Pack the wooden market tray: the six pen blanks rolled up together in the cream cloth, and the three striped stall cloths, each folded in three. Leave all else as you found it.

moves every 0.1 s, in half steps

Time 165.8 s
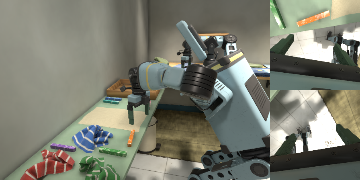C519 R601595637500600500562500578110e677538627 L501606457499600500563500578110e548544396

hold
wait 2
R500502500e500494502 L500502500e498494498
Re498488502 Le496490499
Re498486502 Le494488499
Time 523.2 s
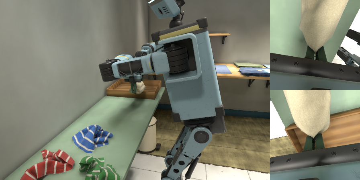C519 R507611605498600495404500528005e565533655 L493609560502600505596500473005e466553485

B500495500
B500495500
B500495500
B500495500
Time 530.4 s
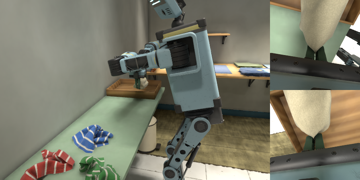C519 R514611630498600495404500527005e572533680 L501609586502600505596500473005e474553511

B500497499
B500497500
B500497500
B500496500
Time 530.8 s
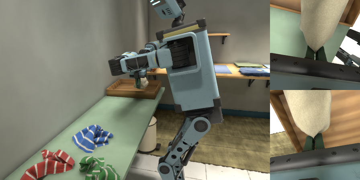C519 R515611631498600495404500527005e572533682 L501609587502600505596500473005e474553512

B500496500
B500496500
B500495500
B500495500
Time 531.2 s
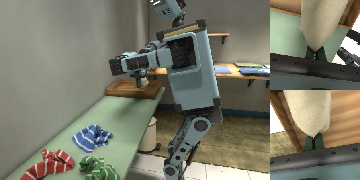C519 R515611633498600495404500527005e573533683 L502609589502600505596500473005e475553514

B500495500
B500495500
B500495500
B500495500
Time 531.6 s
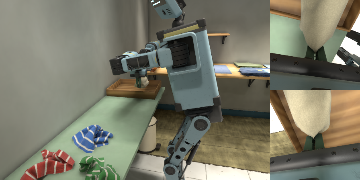C519 R516611635498600495404500527005e574533686 L502609591502600505596500473005e475553516

B500495500
B500494500
B500494500
B500495500
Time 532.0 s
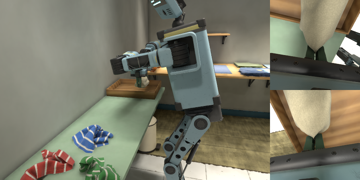C519 R517611638498600495404500527005e574533688 L503609594502600505596500473005e476553518

B500495500
B500495501
B500495501
B500495500
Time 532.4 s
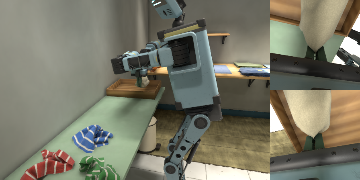C519 R517611640498600495404500527005e575533690 L504609596502600505596500473005e477553520

B500495500
B500496500
B500496500
B500496500
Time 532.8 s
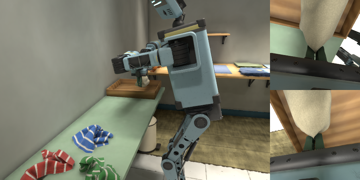C519 R518611642498600495404500527005e575533692 L504609597502600505596500473005e477553522

B500496500
B500497500
B500497500
B500497500
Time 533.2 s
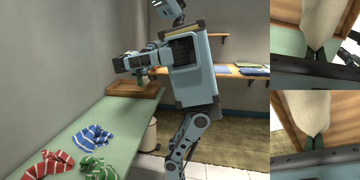C519 R518611643498600495404500527005e576533693 L505609599502600505596500473005e478553524

hold
B500498500
hold
hold
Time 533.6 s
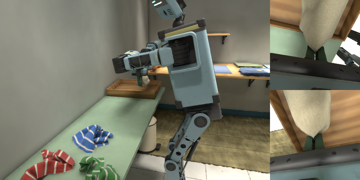C519 R518611644498600495404500527005e576533694 L505609600502600505596500473005e478553525

B500499500
hold
hold
hold
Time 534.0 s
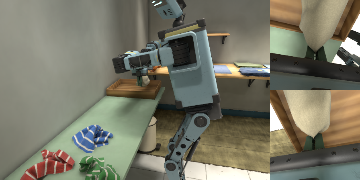C519 R519611644498600495404500527005e576533695 L505609600502600505596500473005e478553525

hold
B500499500
B500498500
B500497500
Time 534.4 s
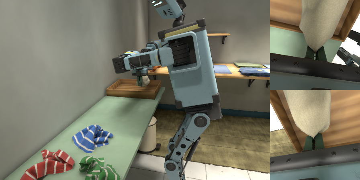C519 R519610645498600495404500527005e576533695 L505609600502600505596500473005e478553525

B500497500
B500497500
B500497500
B500497500
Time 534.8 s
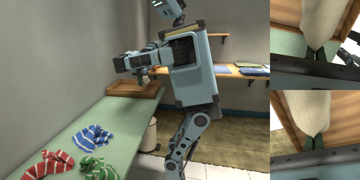C519 R519611646498600495404500527005e576533696 L505609602502600505596500473005e479553526

B500496500
B500496500
B500496500
B500495500
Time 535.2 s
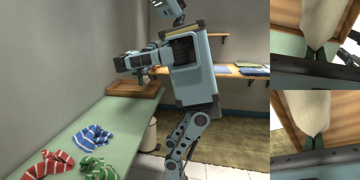C519 R520611648498600495404500527005e577533698 L506609603502600505596500473005e479553528

B500495500
B500495500
B500495500
B501495500
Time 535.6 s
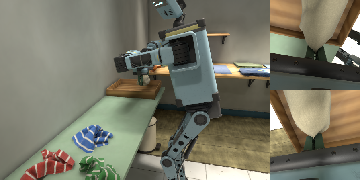C519 R520611650498600495404500527005e577533700 L506609606502600505596500473005e480553530

B501495500
B500495500
B499495500
B500494500
